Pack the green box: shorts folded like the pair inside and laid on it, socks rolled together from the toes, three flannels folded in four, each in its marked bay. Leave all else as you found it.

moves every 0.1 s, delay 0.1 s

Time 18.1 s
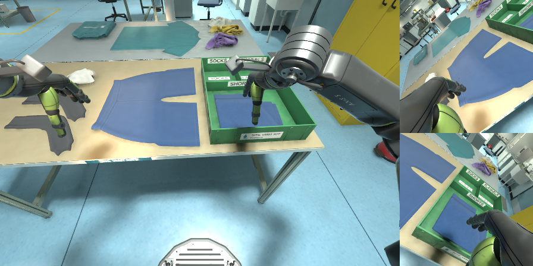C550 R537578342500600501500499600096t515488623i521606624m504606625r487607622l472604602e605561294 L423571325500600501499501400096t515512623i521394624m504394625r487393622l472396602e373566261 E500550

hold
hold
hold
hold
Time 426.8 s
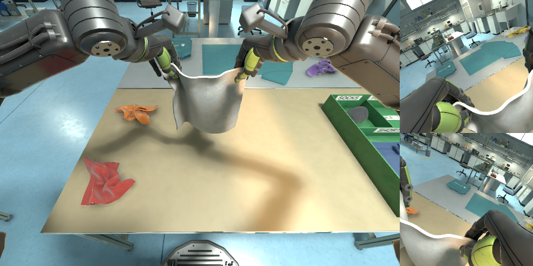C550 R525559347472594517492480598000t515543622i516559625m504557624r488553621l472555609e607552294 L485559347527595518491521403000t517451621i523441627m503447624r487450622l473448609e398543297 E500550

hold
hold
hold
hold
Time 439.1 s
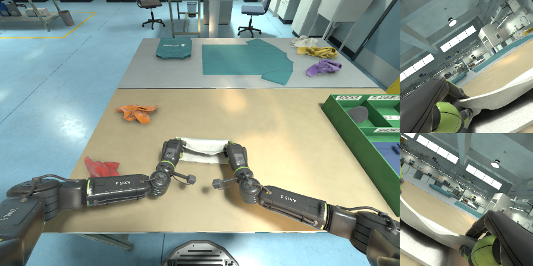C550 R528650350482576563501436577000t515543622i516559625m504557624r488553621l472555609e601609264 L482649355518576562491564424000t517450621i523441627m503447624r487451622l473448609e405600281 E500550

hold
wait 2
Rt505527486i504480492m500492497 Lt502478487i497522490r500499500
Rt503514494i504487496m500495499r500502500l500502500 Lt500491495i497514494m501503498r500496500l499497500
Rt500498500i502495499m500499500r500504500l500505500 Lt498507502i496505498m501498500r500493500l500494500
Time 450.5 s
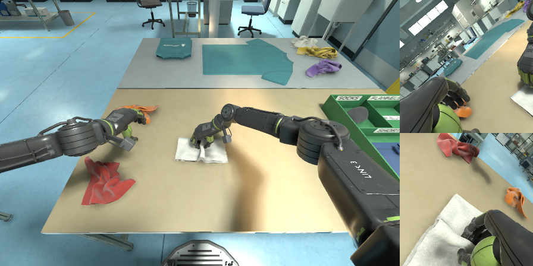C550 R504654360500600500400500507018t516534622i521566624m504569624r488568622l472570609e571577307 L448609345509594533475534409050t515486625i521421625m504421625r487421622l472418609e374559266 E500550

Rt499487501i500507501m500505501
Rt500494501i500503501m500502501r500499500l500499500
Rt500504500i500500501r500494500l500494500
Rt501516498i500494500m500497500
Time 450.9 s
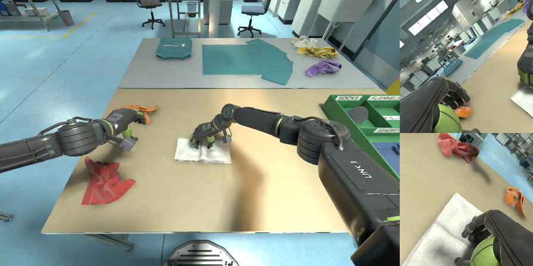C550 R504654360500600500400500507036t515521624i521572625m504573624r488574622l472576609e571577307 L448609345509594533475534409050t515486625i521421625m504421625r487421622l472418609e373559266 E500550

Rt502526494i500489498m500494499
Rt502524493i500488497m500493499r500498500l500498500
Rt502519493i499489497m500493499r500497500l500497500
Rt501508497i500493498r500496500l500496500
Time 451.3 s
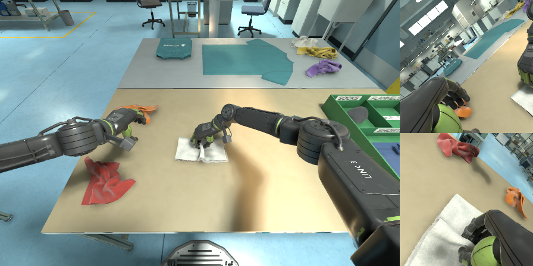C550 R504654360500600500400500507011t516540621i521565624m504568624r488568622l472570609e571577307 L448609345509594533476534409050t515486625i521421625m504421625r487421622l472418609e374559266 E500550

Rt502511496i500490498m500494499
Rr500497500l500497500
Rt503521490i499485495m500492497
Rt504523489i499484494m500491497r500498500l500498500
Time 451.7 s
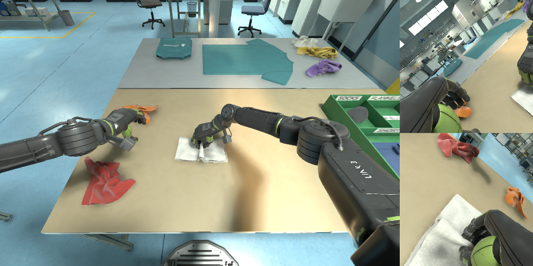C550 R504654360500600500400500507009t515541621i521564625m504566624r488563622l472565609e571577307 L448609345509594533476534409050t515486625i521421625m504421625r487421622l472418609e374559266 E500550

Rt504524488i499483494r500498500l500498500
Rm501492498r500498500
Rt505523489i499482494m501491498r500498500l500498500
Rt506523488r500498500
Ri500481493m500491497r500498500l500498500
Rt506524487i500480493m500490497r500497500
Rl501498500
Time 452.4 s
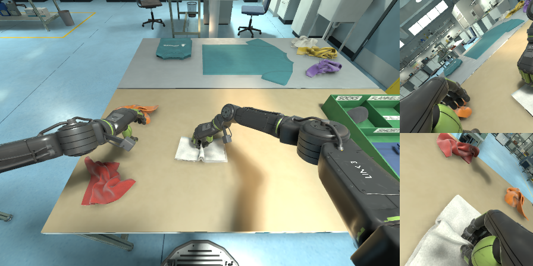C550 R504654360500600500400500507004t514544621i521563625m504563624r487560622l472561609e571577307 L448609345509594533475534409050t515486625i521421625m504421625r487421622l472418609e373559266 E500550

hold
Rt506526486m501490496r500497499
Ri498481492l500499500
Rm501489496
Ri498480492
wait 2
R502494498
R502487498
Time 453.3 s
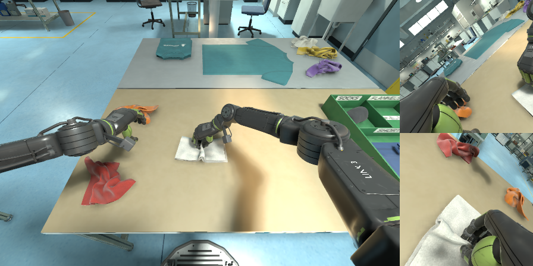C550 R504654360500600500400500507003t514544621i521562625m504562625r487559622l473559609e571577307 L448609345509594533475534409050t515486625i521421625m504421625r487421622l472418609e374559266 E500550

R501483499e503488504
R501481499e504485504
R500481499
R501481499
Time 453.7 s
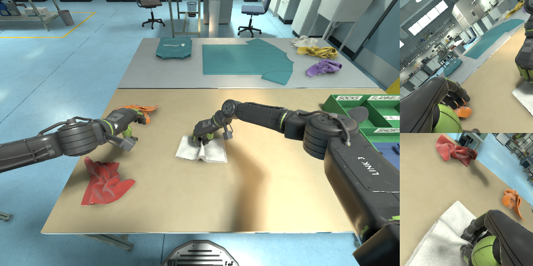C550 R504649359500600500400500507003t514544621i521562625m504562625r487558622l473559609e574572308 L448609345509594533475534409050t515486625i521421625m504421625r487421622l472418609e373559265 E500550

R501481499
R501483499
R501489499
R501495499
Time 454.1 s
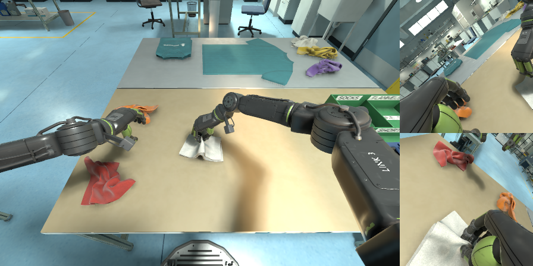C550 R504640360500600500400500507003t514544621i521562625m504562625r487558622l473559609e576568308 L448608345509594533475534409050t515486625i521421625m504421625r487421622l472418609e373559265 E500550

hold
hold
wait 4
R502499498
hold
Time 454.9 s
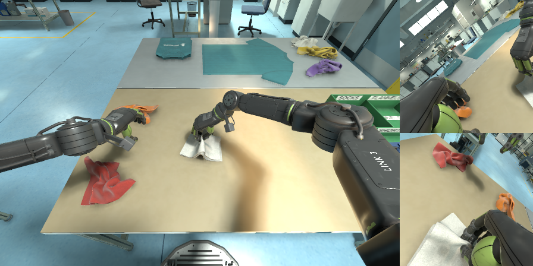C550 R504640360500600500400500507003t514544621i521562625m504562625r487558622l473559609e576567308 L448608345509594533475534409050t515486625i521421625m504421625r487421622l472418609e373559265 E500550

hold
hold
R501488499
R501476499
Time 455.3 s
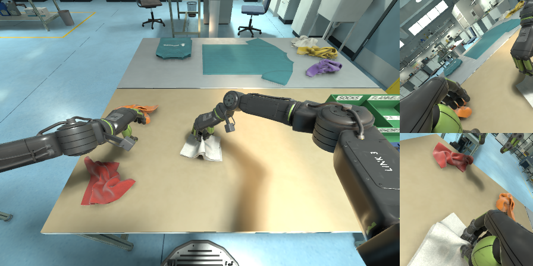C550 R504640359500600500400500507003t514544621i521562625m504562625r487558622l473559609e577567308 L448608345509594533475534409050t515486625i521421625m504421625r487421622l472418609e373559265 E500550

R501471499
R500472499
R501472499e501483502
R501472499e501482502
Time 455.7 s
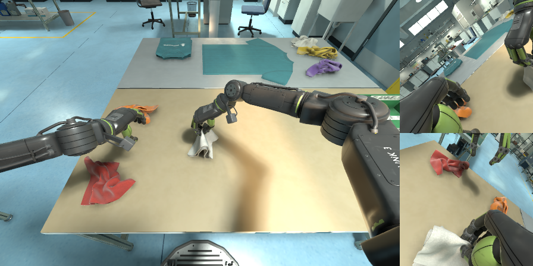C550 R504629359500600500400500507003t514544621i521562625m504562625r487558622l473559609e579561309 L448608345509594533475534409050t515486625i521421625m504421625r487421622l472418609e373559265 E500550

R501473499
R501474498
R501471499
R501474499
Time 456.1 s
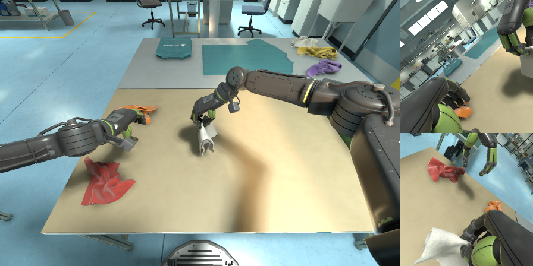C550 R504617359500600500400500507003t514544621i521562625m504562625r487558622l473559609e581555309 L448609345509594533476534409050t515486625i521421625m504421625r487421622l472418609e373559265 E500550

R501483499
R501493499
hold
hold
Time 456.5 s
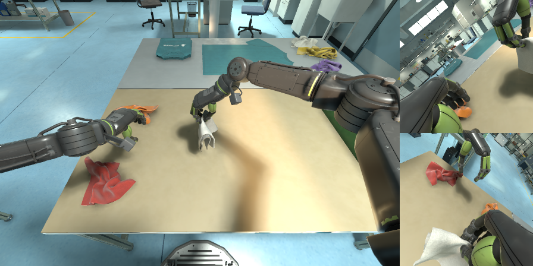C550 R504611360500600500400500507003t514544621i521562625m504562625r487558622l473559609e582551309 L448609345509594533475534409050t515486625i521421625m504421625r487421622l472418609e373559265 E500550

hold
hold
hold
hold
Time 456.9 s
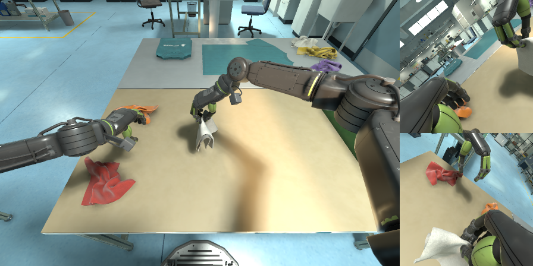C550 R504611359500600500400500507003t514544621i521562625m504562625r487558622l473559609e581552309 L448609345509594533475534409050t515486625i521421625m504421625r487421622l472418609e373559265 E500550

hold
hold
hold
hold
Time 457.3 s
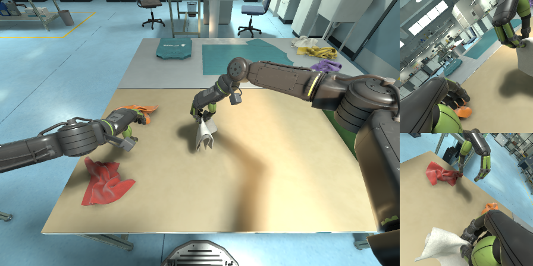C550 R504611359500600500400500507003t514544621i521562625m504562625r487558622l473559609e581552309 L448609345509594533475534409050t515486625i521421625m504421625r487421622l472418609e373559265 E500550

hold
hold
hold
hold
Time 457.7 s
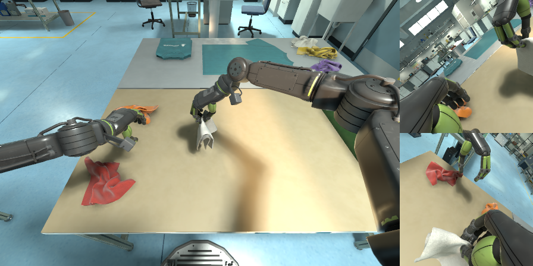C550 R504611359500600500400500507003t514544621i521562625m504562625r487558622l473559609e581552309 L448609345509594533476534409050t515486625i521421625m504421625r487421622l472418609e373559265 E500550

hold
hold
hold
hold
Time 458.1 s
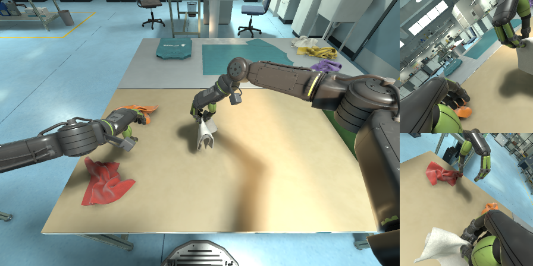C550 R504611359500600500400500507003t514544621i521562625m504562625r487558622l473559609e581552309 L448609345509594533476534409050t515486625i521421625m504421625r487421622l472418609e373559265 E500550

hold
hold
hold
hold
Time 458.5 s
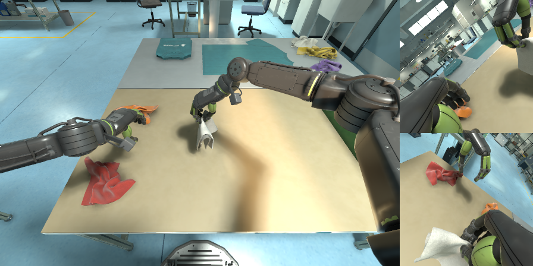C550 R504611359500600500400500507003t514544621i521562625m504562625r487558622l473559609e581552309 L448609345509594533475534409050t515486625i521421625m504421625r487421622l472418609e373559265 E500550

hold
R508497498500506500500 L502497499
R515495498501513501500e518488493 L502496499
R518494498502516501500 L503495499
R518494497501515501500m500489496 L503495498
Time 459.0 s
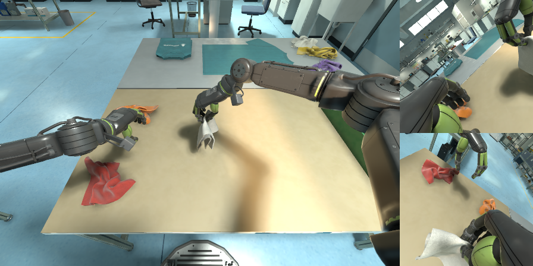C550 R507610359500600500401500516003t513544621i521562625m504562625r487558622l473559609e586549307 L448608345509594533475534409050t515486625i521421625m504421625r487421622l472418609e374559265 E500550

R517494497501515502500l500499500 L503495499
R517495498501515502500 L503495500
R517495498501516501500t507527486 L503495500
R518494498501516500500 L502495499
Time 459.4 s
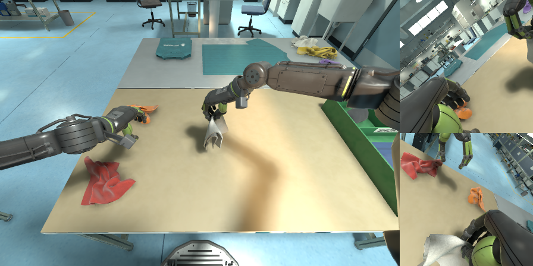C550 R514608359498600502408497538003t512544621i521561625m504563625r487559622l473558609e594543303 L449606345509594533475534409050t515486625i521421625m504421625r487421622l472418609e374559266 E500550

R518494498501515501500r500497499 L502495498
R517494498501515501500i499481492e508481491 L502495499
R517494498501516501500m501488495e507481491 L503495499
R517494498501516501500r501496499 L503495499
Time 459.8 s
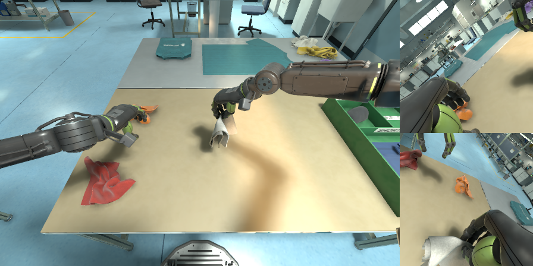C550 R521606359497600504419495558003t511544621i521561625m504563626r487560622l473558609e599536298 L450605345509594533475534409050t515486625i521421625m504421625r487421622l472418609e374558267 E500550

R517495497501516501500e509492491 L503496499
R516495497501515500500e511498491 L503496499
R517495498501515500500e511502492 L502495499
R517495498501516501500r501492497e510501492 L502495499
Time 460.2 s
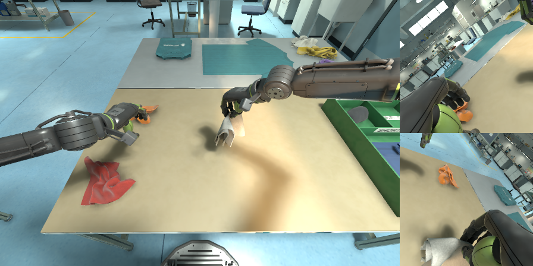C550 R528604358497600507434493575003t510544621i520560625m505563626r487560623l473558609e603532294 L451603345509594533475534409050t515486625i521421625m504421625r487421622l472418609e374558267 E500550

R517495498501516501500m500487495 L502496499
R517495498502516501500 L503495499
R516494498502516501500 L503495499
R517494497501516501500i500481493l500499500 L502495499
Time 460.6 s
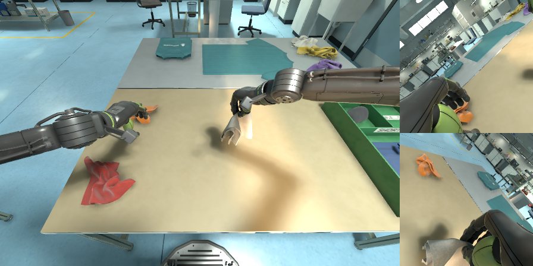C550 R535602358497600510454490588003t510544621i520560625m504563626r487558622l473558609e608532290 L451602345509594533475534409050t515486625i521421625m504421625r487421622l472418609e374557268 E500550

R517495497501515501500 L502495499
R516495498501515500500t510528485i499481492 L502495499
R516495498501516500500m500487495 L502496499
R516494498501516501500e504499496 L502496499
